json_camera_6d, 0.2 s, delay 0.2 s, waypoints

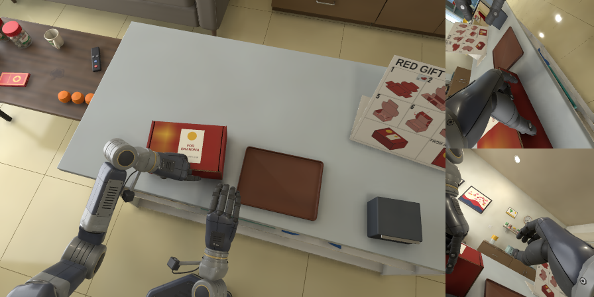R -3 125 797, 19 -68 71, 3 -72 -70, 24, tips 15 38 124, 21 77 125, 4 78 125, -12 78 121, -27 80 109. L -133 85 942, 7 20 98, -98 -15 10, 71, tips 15 12 123, 15 -105 124, 6 -43 74, -10 -40 66, -22 -39 60. Base. Camera 952, -4 -39 -92
{"right": {"position": [-0.003, 0.125, 0.797], "rotation": [-0.981, -0.158, 0.117, 0.032, -0.715, -0.698], "gripper": 0.024, "thumb": [0.015, 0.038, 0.124], "index": [0.021, 0.077, 0.125], "middle": [0.004, 0.078, 0.125], "ring": [-0.012, 0.078, 0.121], "little": [-0.027, 0.080, 0.109]}, "left": {"position": [-0.133, 0.085, 0.942], "rotation": [-0.162, 0.970, -0.182, -0.984, -0.145, 0.103], "gripper": 0.071, "thumb": [0.015, 0.012, 0.123], "index": [0.015, -0.105, 0.124], "middle": [0.006, -0.043, 0.074], "ring": [-0.010, -0.040, 0.066], "little": [-0.022, -0.039, 0.060]}, "base": [0.000, 0.000, 0.000]}

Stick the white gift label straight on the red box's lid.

{"right": {"position": [-0.003, 0.126, 0.797], "rotation": [-0.981, -0.158, 0.113, 0.034, -0.712, -0.702], "gripper": 0.024, "thumb": [0.015, 0.038, 0.124], "index": [0.021, 0.077, 0.125], "middle": [0.004, 0.078, 0.125], "ring": [-0.013, 0.078, 0.121], "little": [-0.027, 0.080, 0.109]}, "left": {"position": [-0.125, 0.061, 0.887], "rotation": [-0.153, 0.971, -0.186, -0.985, -0.135, 0.107], "gripper": 0.072, "thumb": [0.015, 0.012, 0.123], "index": [0.015, -0.105, 0.124], "middle": [0.006, -0.044, 0.074], "ring": [-0.010, -0.040, 0.066], "little": [-0.021, -0.039, 0.060]}, "base": [0.000, 0.000, -0.001]}
